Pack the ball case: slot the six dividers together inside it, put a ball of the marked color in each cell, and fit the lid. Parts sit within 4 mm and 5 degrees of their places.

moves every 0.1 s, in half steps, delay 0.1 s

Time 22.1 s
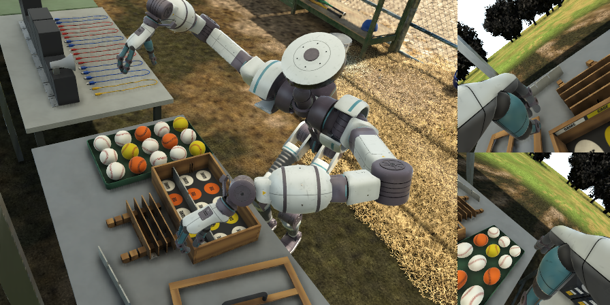C541 R427715621500600500425500434119t521486652i530630654m506630655e491713730 L496765437487599492587515547014t521460653i534425655m509425655e638699457

L427502454501496498500e421506509
L417500446502494496500e409510514
L413498442502494496500e401518519
L413498442501492498500e398522524
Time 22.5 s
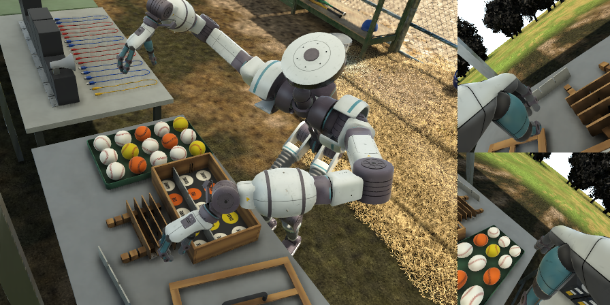C541 R427715621500600500425500434119t521486652i530630654m506630655e491713730 L480765427490599494585512551022t521463653i534421655m509421655e618702459

L414500440501492498500e391530529
L413500442501494498500e386534538
L420502445500494500500
L428504452498494499500
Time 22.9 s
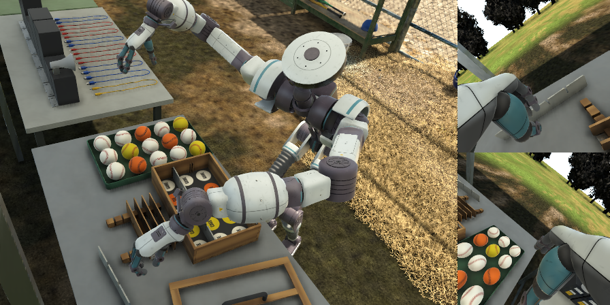C541 R427715621500600501425500434119t521486652i530630654m506630655e491713730 L462765414492600496583509555022t521463653i534421655m509421655e594710467

L441512458498494499500
L455530470498496499500
L473544482
L487546491497498501500
